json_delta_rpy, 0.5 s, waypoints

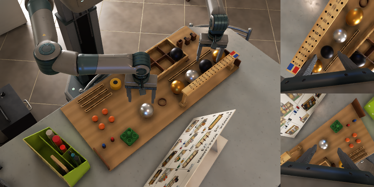R 708 -171 1082, 1 0 -100, -71 -70 -1, 90. L 718 277 1010, 0 0 -100, -72 -70 0, 90. Base. Camera 1197 -598 2181, -40 34 -85, 65 76 0

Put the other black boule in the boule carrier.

{"right": {"position": {"x": 4.9, "y": -11.0, "z": -8.6}, "rotation": {"roll": -0.3, "pitch": -0.1, "yaw": 0.0}}, "left": {"position": {"x": 0.1, "y": 0.3, "z": 0.1}, "rotation": {"roll": -0.1, "pitch": 0.0, "yaw": 0.0}}}
